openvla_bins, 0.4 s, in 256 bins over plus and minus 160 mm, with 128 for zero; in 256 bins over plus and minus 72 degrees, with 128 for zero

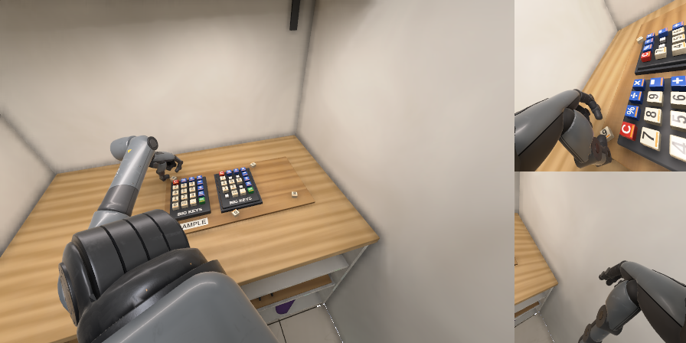R 340 60 232, 0 74 67, 77 -43 48, 96, tips 17 -13 122, 29 106 123, 6 107 125, -18 107 121. L -356 13 826, 0 75 67, -41 61 -68, 15, tips 17 -24 107, 26 -68 109, 6 -44 75, -13 -40 67. Base. Head 50 42. Camera 607, 0 -75 -67

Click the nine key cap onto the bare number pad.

128 128 128 128 128 128 255 128 128 128 128 128 128 128 128 128 128 128 128 124 139 144 128 127 127 29 128 124 127 128 133 128 128 128 128 128 128 128 128 128 128 128 128
